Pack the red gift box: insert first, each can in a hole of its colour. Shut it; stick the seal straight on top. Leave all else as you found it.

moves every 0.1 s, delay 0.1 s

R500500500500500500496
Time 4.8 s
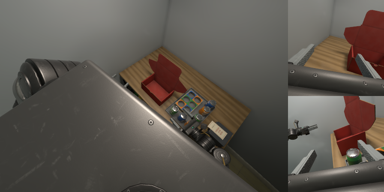C564 R554662298442507581581512557110e575640185 L459654361560507580580504440110e377603295 E541564

R502498503499502501500
R506494507496505504500
R512488513493509507500
R518483520490513510500
R522477526487516513500
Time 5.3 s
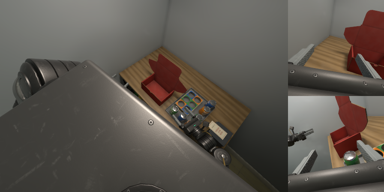C564 R559657303451510587586525545106e571641186 L459654361560507580580504440110e377603295 E541564

R525473529485519515500
R528471530483520516500e483504523
R528470530483520516500
R527469530484520515500
R527470529485520514500
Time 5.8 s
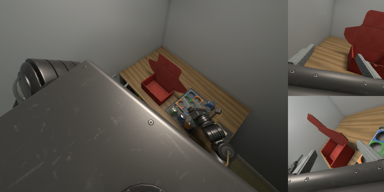C564 R571644317476526594584554506106e565643195 L459655361560507580580504440110e377603295 E541564

R526471528486520513500
R526470528487521512500e502493550
R526472528488521510500e498490552
R526472528489522509500
R523475525492520507500
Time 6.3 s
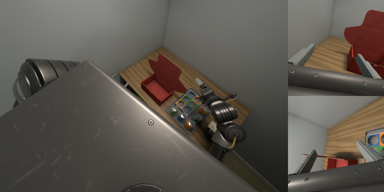C564 R587626334507547588561568459106e566638225 L459655361560507580580504440110e377603295 E541564

R518482519495516505500
R515487514497513503500
R514489512498512502500
R513490513499512501500
R514490515500512501500
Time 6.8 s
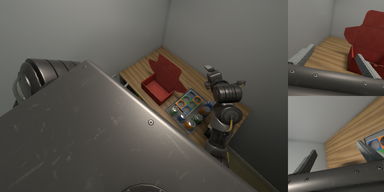C564 R594618344525553581544569442106e579632234 L459655361560507580580504440110e377603295 E541564

R515490517501513500500
R515490517503514500500
R515493517505515499500
R514495517507515499500
R513497515508513498500
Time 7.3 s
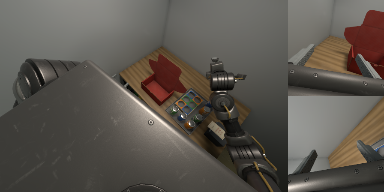C564 R602614352544549576529572437106e600617242 L459655361560507580580504440110e377603295 E541564

R509499513508510498500
R507500510507508498500
R504500507506506498500
R502500503504503499500
R501500501
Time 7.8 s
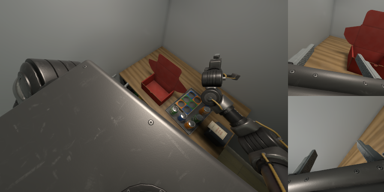C564 R606614357557537573522579443106e607603251 L459655361560507580580504440110e377603295 E541564

hold
hold
hold
E492498
E470493
E439485
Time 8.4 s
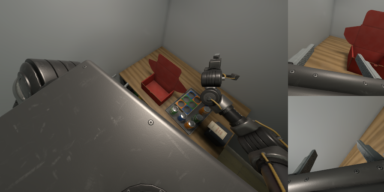C563 R604614359556537574523579443106e607603254 L457655360558507581581504441110e376603292 E540564

E406477
E378470
E359465
E350462
E353463
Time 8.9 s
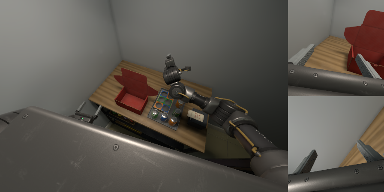C557 R534616392515537592547579461106e585605300 L403657323514507599599504486110e364605226 E512557

E367467
E390473
E423481
hold
hold
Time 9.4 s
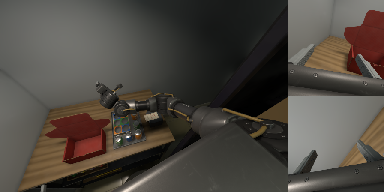C547 R423619374452537579561579500106e522608337 L367660237447507584585504553110e400609137 E471547

hold
hold
hold
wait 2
B497500500
B486500502
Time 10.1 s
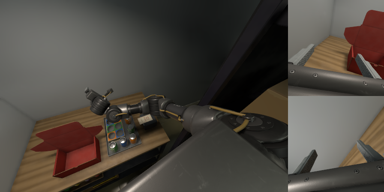C546 R417619371449537578561579503106e518609337 L367660232443507582582504556110e404609133 E469546

B473500504
B465500506
B468500506
B481500504
hold
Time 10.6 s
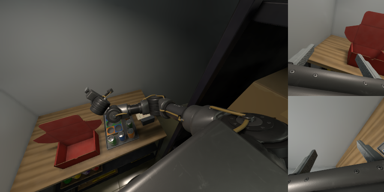C546 R417619371449536578561579503106e517609339 L367660232443507582582504556110e403609135 E469546

B500500500
B500500500
B498500500
B496500500
B494500500
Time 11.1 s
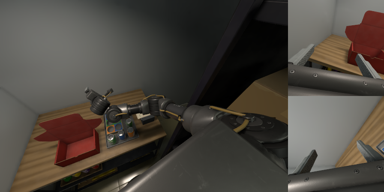C546 R417620371449537578561579503106e518608337 L367660231443507582582504556110e404609132 E469546

B494500501
B494500501
B493500501
B492500501
B492500502
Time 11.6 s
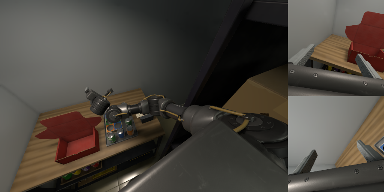C546 R417620370449537578561579503106e518608337 L368660231443507582582504556110e404609133 E469546

B491500502
B490500502
B490500501
B490500501
B490500502
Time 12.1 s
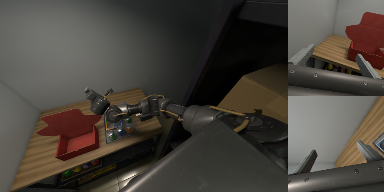C546 R417619371449537578561579503106e518609337 L367660232443507582582504556110e404609133 E469546

B489500502
B489500502
B489500502
B489500502
B489500501
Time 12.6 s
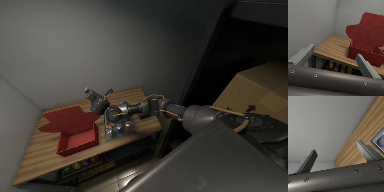C546 R417619371449537578561579503106e518609337 L367660232443507582582504556110e404609133 E469546

B490500501
B490500502
B491500502
B491500501
B491500501
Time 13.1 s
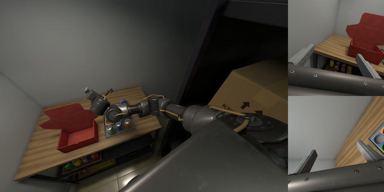C546 R417619371449537578561579503106e518609337 L367660232443507582582504556110e404609133 E469546

B492500501
B493500501
B493500501
B494500501
B495500501
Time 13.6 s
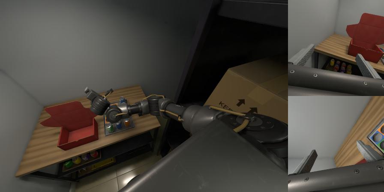C546 R417619371449537578561579503106e518609338 L367660232443507582582504556110e404609133 E469546

B496500501
B497500501
B498500500
hold
hold
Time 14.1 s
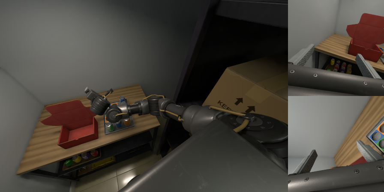C546 R417619371449537578561579503106e518609338 L367660232443507582582504556110e404609134 E469546

hold
hold
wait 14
B500500501
B500500506
B500500516
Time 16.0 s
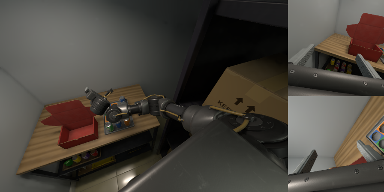C546 R417619371449537578561579503106e518609338 L367660232443507582582504556110e404609133 E469546

B500500529
R499500499 L500500498 B500500540
R498499498 B500500549
B500500557
B500500564
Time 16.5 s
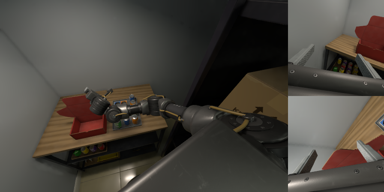C546 R417619370449537578561579503106e517608338 L367660231443507582582504556110e404609133 E469546

R500500500 L500500499 B500500570
B500500575
R499500499 B500500577
B500500578
B500500578
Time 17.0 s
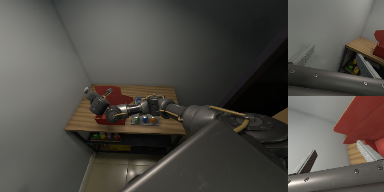C546 R417619370449537578561579503106e521608337 L367660231443507582582504556110e402609136 E469546

B500500578
B500500574
B500500567
R501500500 B500500561
B500500554
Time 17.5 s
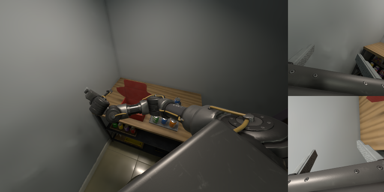C546 R417619370449537578561579503106e520608337 L367660231443507582582504556110e402609136 E469546

R502500501 B500500544
B500500535
L501499502 B500500524
R501500501 B500500512
R502500501 L500500502
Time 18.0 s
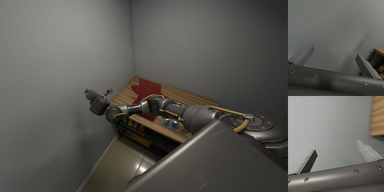C546 R417619371449537578561579503106e518608338 L367660232443507582582504556110e404609134 E469546

hold
hold
hold
hold
R509503501501499499500 L500498507501500496500
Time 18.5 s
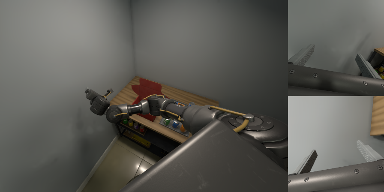C546 R417619371449537578561579503106e518608338 L367660232443507582582504556110e404609134 E469546

R520507503501499498500 L499495516501499490500
R534513505502498496500 L499492528502499484500
R545517506502497495500 L500490539502499478500
R555521504502497495500 L501488550503498474500
R560522500502496494500 L501487557503498472500
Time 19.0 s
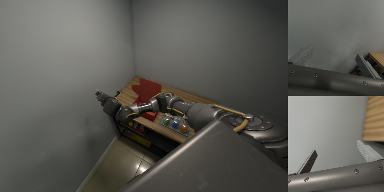C546 R433625372448538577566575507106e530609343 L367657245446520582579480558110e399609137 E469546

R562522498502496493500 L503487560503498472500
R562523496501496493500 L504487561503498473500
R561523495501496494500 L505488562502498476500
R562523494501495494500 L506488563501497478500
R562523494501494493500 L508488563501497480500
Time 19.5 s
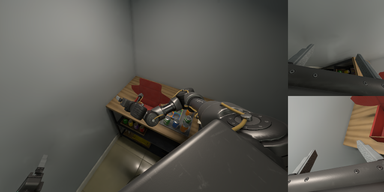C546 R470638370446542573573566516106e567605347 L369650282457541580554440559110e386620161 E469546

R563524493500494492500 L508487562501497482500
R563523494500493492500 L509486561501497484500
R562523494500492492500 L508484559501497485500
R562524495500491491500e555465488 L509483557501498486500
R561525497500490490500e549463487 L508482553500498488500
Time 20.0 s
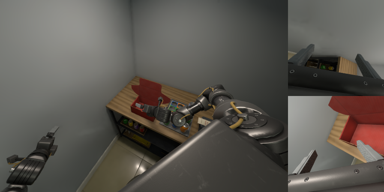C546 R503651367444550566580554527106e599593341 L373642314465550579531427560110e379625194 E469546

R561525501500488489500e546461485 L507481547500497489500
R561526504500487488500e541463483 L507483539500497491500
R561526509500485487500e533465484 L505487527500498494500
R560526513500482485500 L504491517500500496500
R556525520501480483500 L502495508
